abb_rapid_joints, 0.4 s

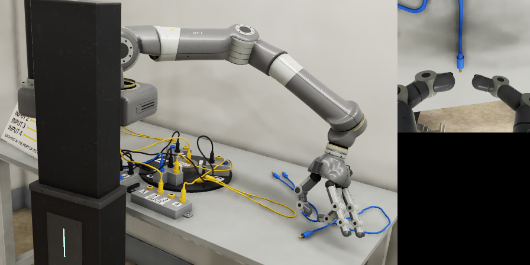R joints 38 86 -64 78 36 81 -6, 165 -574 58, -28 14 -95, -51 -86 2, 22, tips 0 -24 158, 30 124 157, 0 21 160, -30 125 157. Torso joints 880. Base. Camera -1023 -729 636, 88 38 -30, 41 -91 6
MoveAbsJ [37.9,85.6,-63.7,77.7,36.5,80.8,-6.4], vmax, fine, tool0;
g_MoveTo 22.4;
Set_thumb [0.0,-24.3,157.8];
Set_index [30.3,124.5,156.8];
Set_middle [0.0,21.5,159.6];
Set_ring [-30.3,124.7,157.0];
Set_torso [879.9];
Set_base [0.0,0.0,0.0];

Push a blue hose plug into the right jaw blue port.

MoveAbsJ [38.3,89.0,-61.3,76.3,39.5,76.5,-6.0], vmax, fine, tool0;
g_MoveTo 22.2;
Set_thumb [0.0,-24.1,157.9];
Set_index [30.3,124.7,156.4];
Set_middle [0.0,22.2,159.6];
Set_ring [-30.3,124.6,156.7];
